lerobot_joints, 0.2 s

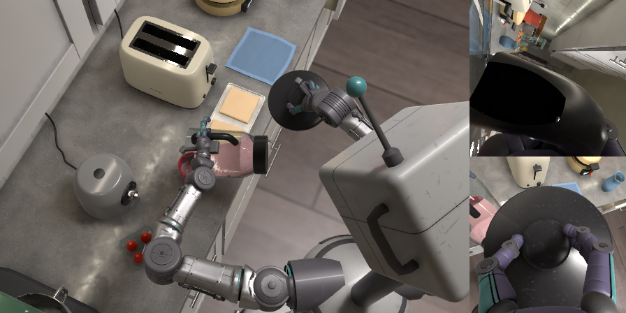R joints 149 -15 38 53 -22 -55 84, 434 70 421, 62 25 -74, 65 -70 30, 41, tips 0 -30 96, 8 20 96, -8 26 97. L joints 91 75 78 108 -29 24 138, 471 277 278, 98 -21 0, 7 35 93, 0, tips 0 -4 89, 8 25 29, -8 26 29. Torso joints 456. Camera -180 317 1519, 40 -7 -92, -11 -99 3
{"right_j1.pos": 149.1, "right_j2.pos": -14.8, "right_j3.pos": 38.0, "right_j4.pos": 52.5, "right_j5.pos": -22.1, "right_j6.pos": -54.5, "right_j7.pos": 83.8, "right_grip.pos": 50, "right_thumb_x.pos": 0.0, "right_thumb_y.pos": -29.8, "right_thumb_z.pos": 95.9, "right_index_x.pos": 7.6, "right_index_y.pos": 19.9, "right_index_z.pos": 96.5, "right_middle_x.pos": -7.6, "right_middle_y.pos": 26.0, "right_middle_z.pos": 96.9, "left_j1.pos": 90.9, "left_j2.pos": 75.3, "left_j3.pos": 78.4, "left_j4.pos": 108.2, "left_j5.pos": -28.5, "left_j6.pos": 23.6, "left_j7.pos": 138.1, "left_grip.pos": 0, "left_thumb_x.pos": 0.0, "left_thumb_y.pos": -4.5, "left_thumb_z.pos": 89.3, "left_index_x.pos": 7.6, "left_index_y.pos": 25.4, "left_index_z.pos": 29.1, "left_middle_x.pos": -7.6, "left_middle_y.pos": 25.6, "left_middle_z.pos": 29.0, "t1.pos": 455.6}

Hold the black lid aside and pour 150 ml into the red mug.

{"right_j1.pos": 149.4, "right_j2.pos": -14.6, "right_j3.pos": 38.0, "right_j4.pos": 53.0, "right_j5.pos": -22.1, "right_j6.pos": -54.3, "right_j7.pos": 83.8, "right_grip.pos": 32, "right_thumb_x.pos": 0.0, "right_thumb_y.pos": -10.7, "right_thumb_z.pos": 92.3, "right_index_x.pos": 7.6, "right_index_y.pos": 6.6, "right_index_z.pos": 92.8, "right_middle_x.pos": -7.6, "right_middle_y.pos": 7.0, "right_middle_z.pos": 92.0, "left_j1.pos": 91.9, "left_j2.pos": 75.7, "left_j3.pos": 77.9, "left_j4.pos": 108.2, "left_j5.pos": -25.5, "left_j6.pos": 22.8, "left_j7.pos": 137.4, "left_grip.pos": 0, "left_thumb_x.pos": 0.0, "left_thumb_y.pos": -5.8, "left_thumb_z.pos": 88.7, "left_index_x.pos": 7.6, "left_index_y.pos": -8.0, "left_index_z.pos": 13.2, "left_middle_x.pos": -7.6, "left_middle_y.pos": -8.7, "left_middle_z.pos": 12.8, "t1.pos": 455.8}
